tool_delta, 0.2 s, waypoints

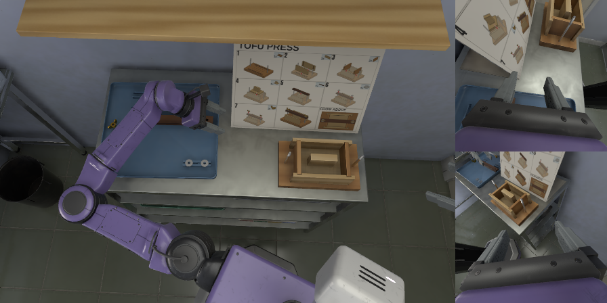R 540 840 226, -56 64 53, 69 0 73, 94. L -29 937 444, 72 69 -2, -4 0 -100, 56. Base. Camera 1048, -1 94 35, 100 1 0

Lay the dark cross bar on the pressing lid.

R499500500500501500500 L407469445500498500500 B500500499
